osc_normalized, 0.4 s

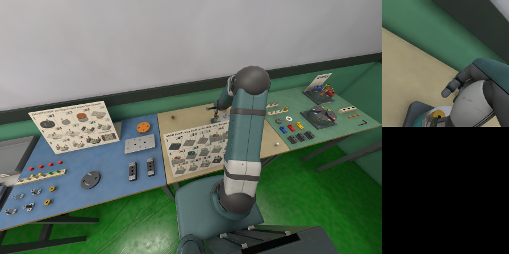R 618 -152 124, 0 0 -100, 96 -29 0, 24, tips 15 19 124, 15 74 125, 6 44 75. Base. Camera 12 157 818, 59 -12 -80, -20 -98 0

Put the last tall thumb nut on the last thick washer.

[0.211, 0.555, 0.036, -0.003, 0.005, 0.253, 0.49, 0.000, 0.000, 0.000, 0.000, 0.000, 0.000, 0.000, 0.000, 0.000, 0.000, 0.000, 0.000]
